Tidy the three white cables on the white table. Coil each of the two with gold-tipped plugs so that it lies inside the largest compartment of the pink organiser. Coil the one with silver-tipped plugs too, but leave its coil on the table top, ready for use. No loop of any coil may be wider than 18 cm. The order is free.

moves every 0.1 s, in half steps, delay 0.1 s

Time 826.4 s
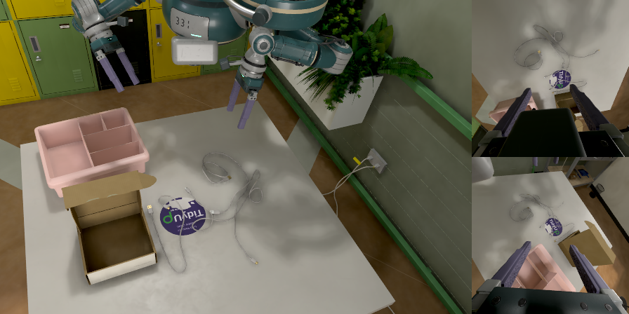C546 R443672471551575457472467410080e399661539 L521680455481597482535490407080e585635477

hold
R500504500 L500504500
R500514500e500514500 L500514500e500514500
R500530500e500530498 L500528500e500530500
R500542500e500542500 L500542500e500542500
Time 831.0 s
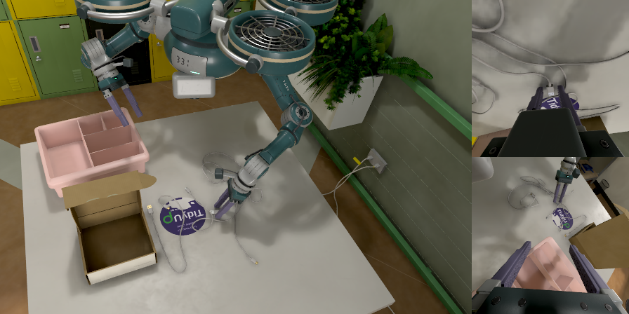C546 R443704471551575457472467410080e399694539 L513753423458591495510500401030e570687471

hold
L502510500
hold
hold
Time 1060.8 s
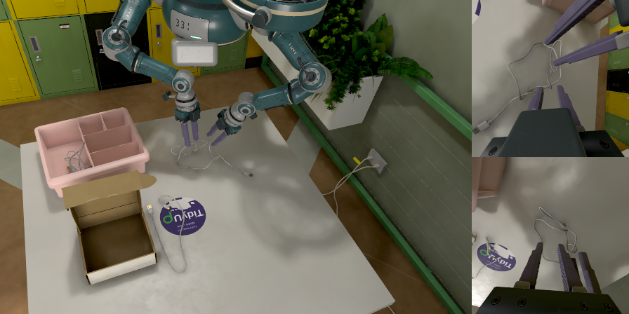C546 R489732480514599490561500580030e430655501 L505735489457588519451460577028e575650471

L494512503500500500478
L498506502
hold
hold
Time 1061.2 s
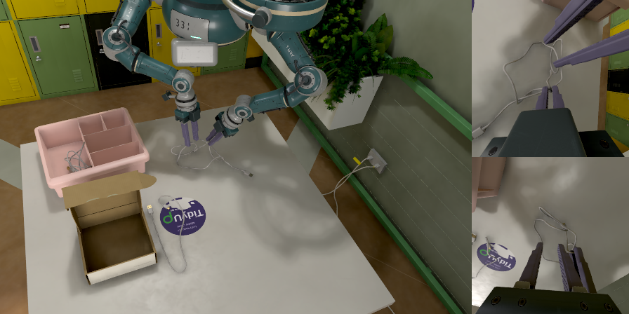C546 R489732480514599490561500580030e430655501 L503739489457588519451460577004e573653471

L502498500
L507492503
L513482506
L522466508
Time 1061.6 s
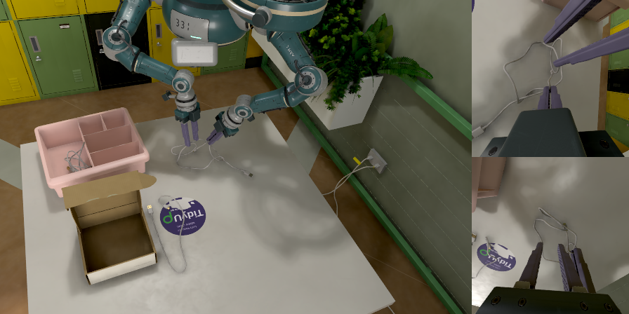C546 R489732480514599490561500580030e430655501 L504739490457588519451460577003e573652471

L532452506
L541440503
L546436498
L544438494
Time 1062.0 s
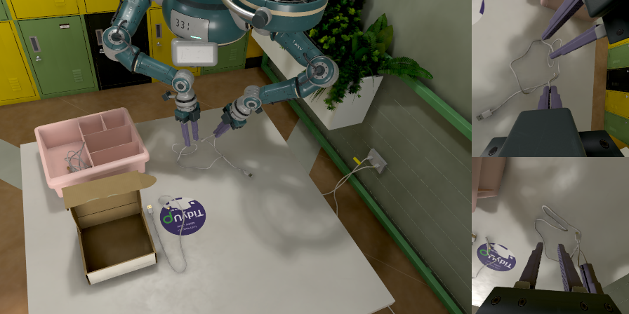C546 R489732480514599490561500580030e430655501 L510729490457588519451460577003e582645475

L539444491
L527462493
L517478495
L508490497
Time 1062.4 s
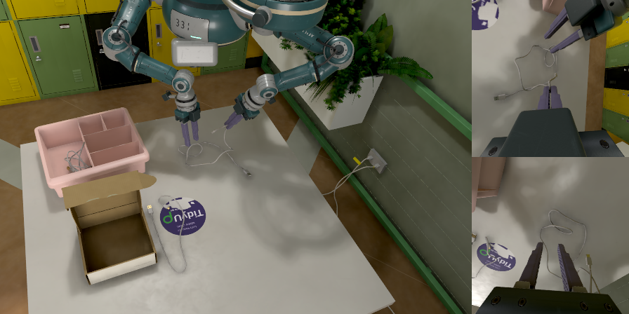C546 R489732480514598490561500580030e430655501 L518717489457588519451460577003e591635484

hold
hold
hold
hold
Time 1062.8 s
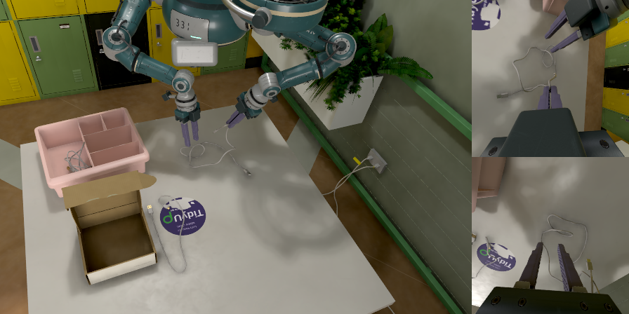C546 R489732480514599490561500580030e430655501 L519716489457588519451460577003e592634486

hold
hold
hold
hold
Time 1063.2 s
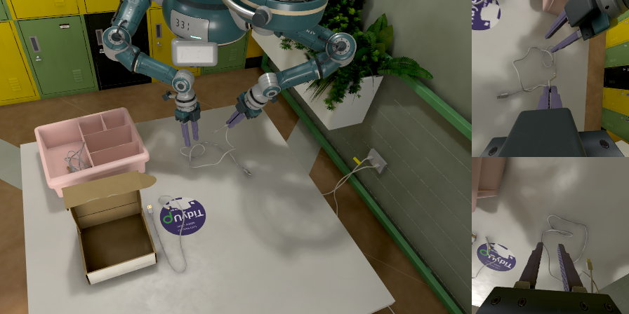C546 R489732480514599490561500580030e430655501 L519716489457588519451460577003e592635486

hold
hold
hold
hold
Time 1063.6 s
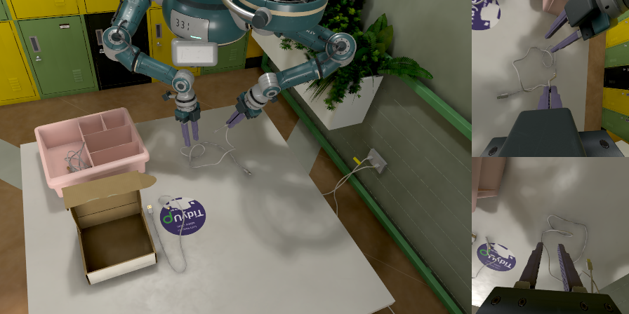C546 R489732480514599490561500580030e430655501 L519716489457588519451460577003e592635486

hold
hold
hold
hold
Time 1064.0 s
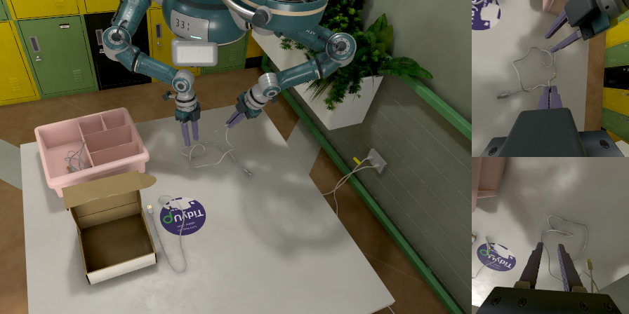C546 R489732480514599490561500580030e430655501 L519716489457588519451460577003e592635486

Re497512507
Re496522513
R502502502500502502486e503528516
R516516511505510507500e532528508
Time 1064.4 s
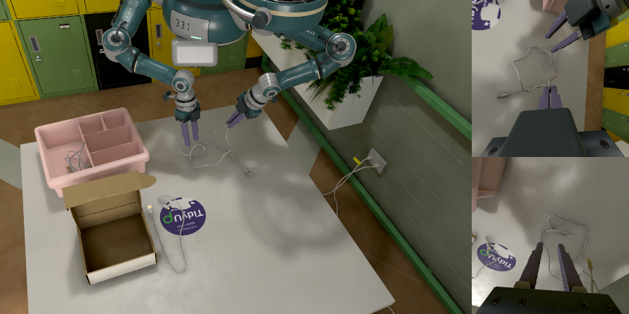C546 R489732480514599490561500580030e429657502 L519716489457588519451460577003e592635486

R531532523512518512482e561524499
R528542529515522516500e563522500
R513546528513522514500
R504550520508518509500
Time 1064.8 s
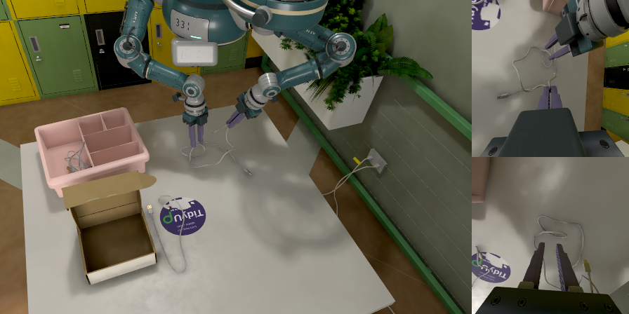C546 R493738484505600496569499572019e439663503 L519716489457588519451460577003e592635486

R498550513503512506500
R498542509
R495534507500502500500
R493526507
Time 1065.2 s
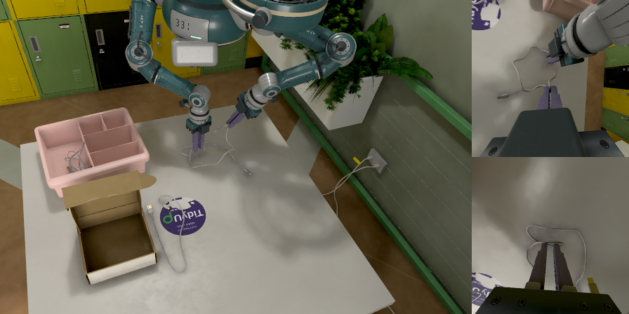C546 R493748487500600500576500565012e445667506 L519716489457588519451460577003e592635486

R493522507500500500500
R495520505
R498516502
R500508500
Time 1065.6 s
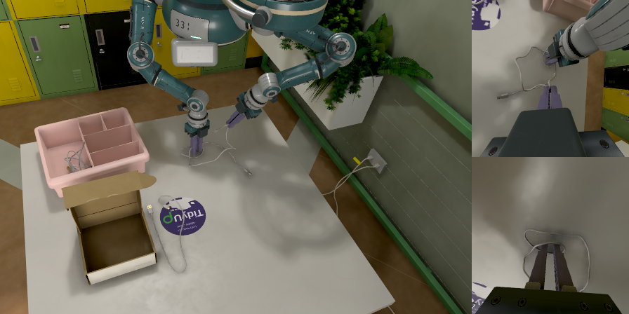C546 R492753489500600500576500565012e446669507 L519716489457588519451460577003e592635486

hold
hold
R504500501500500500514 L509502494504488499500
R507500503500500500532 L520504486511476496500
